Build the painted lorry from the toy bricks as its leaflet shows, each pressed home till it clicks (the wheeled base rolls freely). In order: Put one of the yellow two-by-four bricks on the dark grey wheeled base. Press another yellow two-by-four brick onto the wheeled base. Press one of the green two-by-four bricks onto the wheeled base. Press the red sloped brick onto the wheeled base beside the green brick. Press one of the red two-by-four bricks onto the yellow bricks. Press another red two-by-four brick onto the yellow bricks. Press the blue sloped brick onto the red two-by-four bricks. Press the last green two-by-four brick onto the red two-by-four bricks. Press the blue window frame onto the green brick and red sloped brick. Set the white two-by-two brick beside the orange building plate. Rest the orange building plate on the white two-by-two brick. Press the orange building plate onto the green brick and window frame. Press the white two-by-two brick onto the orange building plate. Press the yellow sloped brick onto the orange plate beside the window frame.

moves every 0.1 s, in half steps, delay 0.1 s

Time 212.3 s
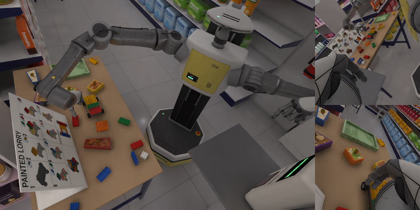C550 R423693386501600500488500599082t511502634i526600635m507600635r489544571e453611435 L658620350501600500600499492055t511498634i516400636m507453580r489456571e739622382

R494534472498474502500
R496530486498486500500
R498518496498494500500
hold
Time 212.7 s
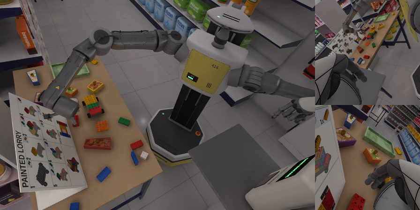C550 R421700379501600500467500595082t511502634i526600635m507600635r489544571e455615429 L658620350501600500600499492055t511498634i516400636m507453580r489456571e739622382

hold
hold
R500516502t500502500i500498500m500498500
R500534502500500502500t501505500i500495500m500495500
